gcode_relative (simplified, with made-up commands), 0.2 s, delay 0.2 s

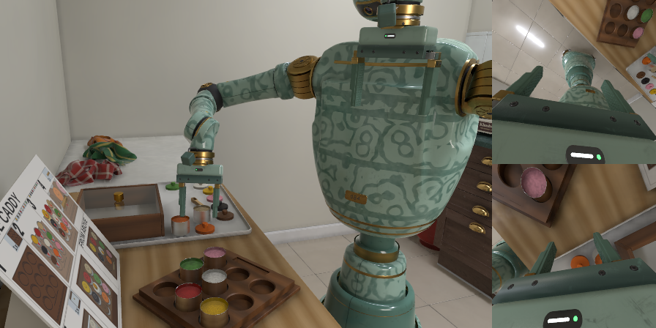R 436 -271 913, 21 19 -96, 70 -72 1, 70. L 357 152 1222, -1 -1 -100, 0 -100 1, 110. Base. Camera 988 446 1296, -68 -68 -27, -71 70 2

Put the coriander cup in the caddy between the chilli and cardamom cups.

T1 G91 G1 X-30.7 Y-33.3 Z-4.4 A-0.6 B0.2 C0.0 S70.2
